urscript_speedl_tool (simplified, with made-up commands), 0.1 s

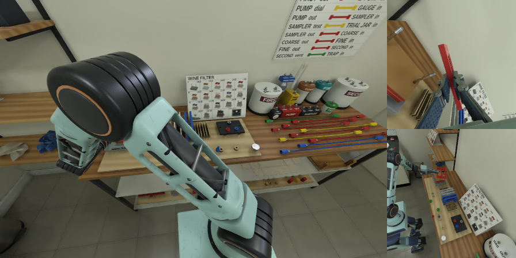R -328 406 466, 6 22 97, 20 -96 21, 10. Base. Camera 638, 0 73 69, 100 0 0

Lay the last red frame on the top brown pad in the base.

speedl(in_tool([0.188, -0.094, -0.047, -0.55, 0.60, -0.52]), a=5)
rq_move(255)
set_base([0.000, 0.000, 0.00])
